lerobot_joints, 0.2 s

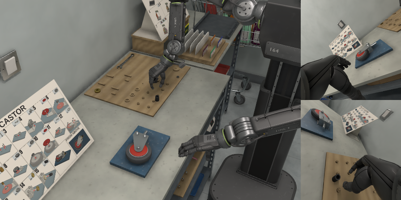R joints 32 110 -93 124 -7 -35 124, 259 -513 81, 1 -1 -100, 82 -57 1, 15, tips 13 20 104, 12 59 105, 6 36 63, -8 33 56, -18 33 50. L joints 75 1 -103 55 104 -18 -24, 588 -168 117, 12 -27 -96, -41 87 -29, 81, tips 13 10 103, 18 -89 104, 3 -90 105, -11 -90 102, -24 -88 86. Torso joints 835. Base. Camera 1316 100 938, -68 -41 -61, -52 85 0
{"right_j1.pos": 31.5, "right_j2.pos": 110.2, "right_j3.pos": -92.9, "right_j4.pos": 124.3, "right_j5.pos": -6.8, "right_j6.pos": -34.6, "right_j7.pos": 124.3, "right_grip.pos": 19, "right_thumb_x.pos": 12.7, "right_thumb_y.pos": 20.1, "right_thumb_z.pos": 104.2, "right_index_x.pos": 12.5, "right_index_y.pos": 59.0, "right_index_z.pos": 105.1, "right_middle_x.pos": 5.6, "right_middle_y.pos": 36.3, "right_middle_z.pos": 62.6, "right_ring_x.pos": -8.2, "right_ring_y.pos": 33.5, "right_ring_z.pos": 55.8, "right_little_x.pos": -17.9, "right_little_y.pos": 32.9, "right_little_z.pos": 50.0, "left_j1.pos": 74.6, "left_j2.pos": 0.7, "left_j3.pos": -102.7, "left_j4.pos": 55.4, "left_j5.pos": 104.2, "left_j6.pos": -18.0, "left_j7.pos": -23.6, "left_grip.pos": 100, "left_thumb_x.pos": 12.6, "left_thumb_y.pos": 10.4, "left_thumb_z.pos": 103.3, "left_index_x.pos": 17.7, "left_index_y.pos": -89.1, "left_index_z.pos": 104.2, "left_middle_x.pos": 3.3, "left_middle_y.pos": -89.6, "left_middle_z.pos": 105.2, "left_ring_x.pos": -10.5, "left_ring_y.pos": -90.1, "left_ring_z.pos": 102.1, "left_little_x.pos": -23.7, "left_little_y.pos": -87.9, "left_little_z.pos": 85.7, "t1.pos": 834.6, "forward.pos": 0.0, "left.pos": 0.0, "turn_left.pos": 0.0}

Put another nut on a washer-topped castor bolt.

{"right_j1.pos": 37.5, "right_j2.pos": 115.0, "right_j3.pos": -108.5, "right_j4.pos": 123.6, "right_j5.pos": -18.7, "right_j6.pos": -35.2, "right_j7.pos": 138.6, "right_grip.pos": 19, "right_thumb_x.pos": 12.6, "right_thumb_y.pos": 20.5, "right_thumb_z.pos": 104.3, "right_index_x.pos": 12.6, "right_index_y.pos": 59.1, "right_index_z.pos": 105.0, "right_middle_x.pos": 5.5, "right_middle_y.pos": 36.4, "right_middle_z.pos": 62.8, "right_ring_x.pos": -8.3, "right_ring_y.pos": 33.4, "right_ring_z.pos": 55.8, "right_little_x.pos": -17.7, "right_little_y.pos": 32.9, "right_little_z.pos": 50.5, "left_j1.pos": 74.6, "left_j2.pos": 0.7, "left_j3.pos": -102.7, "left_j4.pos": 55.4, "left_j5.pos": 104.2, "left_j6.pos": -18.0, "left_j7.pos": -23.6, "left_grip.pos": 100, "left_thumb_x.pos": 12.6, "left_thumb_y.pos": 10.4, "left_thumb_z.pos": 103.3, "left_index_x.pos": 17.7, "left_index_y.pos": -89.1, "left_index_z.pos": 104.2, "left_middle_x.pos": 3.3, "left_middle_y.pos": -89.6, "left_middle_z.pos": 105.2, "left_ring_x.pos": -10.5, "left_ring_y.pos": -90.1, "left_ring_z.pos": 102.1, "left_little_x.pos": -23.7, "left_little_y.pos": -87.9, "left_little_z.pos": 85.7, "t1.pos": 834.6, "forward.pos": 0.0, "left.pos": 0.0, "turn_left.pos": 0.0}
